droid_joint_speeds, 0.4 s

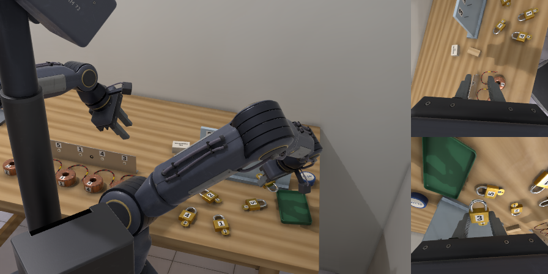R joints -28 -35 -107 93 -4 48 -90, 79 -656 100, 50 -9 -86, 10 99 -5, 39. L joints -43 60 28 65 -23 50 115, 357 -349 222, 1 -54 -84, -71 59 -38, 34. Torso joints 481. Camera -566 123 865, 65 -54 -54, -60 -80 7

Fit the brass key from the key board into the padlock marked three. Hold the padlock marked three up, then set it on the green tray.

[-0.41, -0.15, -0.53, -0.54, -0.13, 0.11, 0.43, 0.73, 0.01, -0.03, 0.01, 0.01, 0.01, 0.02, 0.00, 0.69, -0.001]
